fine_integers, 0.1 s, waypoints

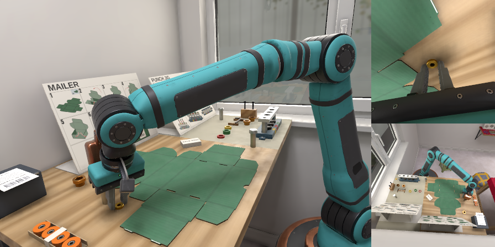R 611 542 16, 30 -12 -95, 38 92 0, 21. Camera 228 881 331, 46 -85 -27, -89 -46 -7
61114,54166,1592,5500,27634,-930,2063

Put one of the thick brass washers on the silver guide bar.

61072,54161,1651,5551,27588,-959,0
